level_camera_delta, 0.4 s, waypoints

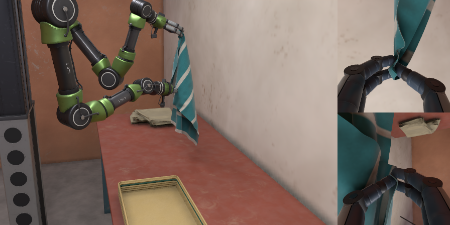R 0 376 1677, 19 31 93, -98 5 19, 0, tips 0 -5 142, 12 5 145, -12 5 144. L 55 94 1694, 88 44 19, -28 17 94, 0, tips 0 5 142, 12 -6 145, -12 -5 144. Base. Camera 1539, 0 28 96, 100 0 0

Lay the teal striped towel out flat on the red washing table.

R533434383458497479500t500516491i500487494m500487494 L514527566495496497500t500486493i500512494m500511495 B500500500
